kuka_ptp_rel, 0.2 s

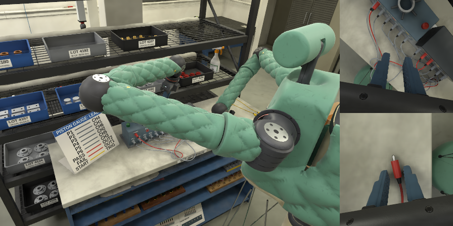R joints 87 57 -124 139 -117 88 12, 423 -292 16, -8 -33 -94, -97 24 0, 25. L joints 106 31 -101 121 -94 84 -80, 654 3 311, 25 5 -97, 18 -98 0, 23. Torso joints 789. Camera -20 901 957, 49 -68 -55, -80 -60 3

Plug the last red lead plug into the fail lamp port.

R: PTP_REL {A1 -0.03, A2 0.30, A3 -0.03, A4 0.15, A5 -0.23, A6 -0.02, A7 -0.43}
L: PTP_REL {A1 -0.03, A2 0.11, A3 -0.01, A4 -0.04, A5 0.00, A6 -0.05, A7 -0.14}
